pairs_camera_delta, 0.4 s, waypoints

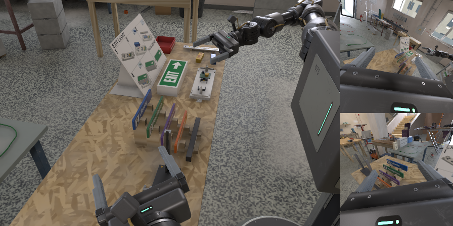R 130 -231 1038, -88 40 -25, -47 -65 60, 110. L -65 95 470, -36 -52 77, 91 -38 17, 110. Base. Camera 1570, -1 -78 -62

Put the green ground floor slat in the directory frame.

R: position x=-36 y=+106 z=-15 rotation rx=+21.8 ry=-9.9 rz=-13.3 | L: position x=+0 y=+0 z=+0 | base forward=+0 left=+0 turn_left=+0.0
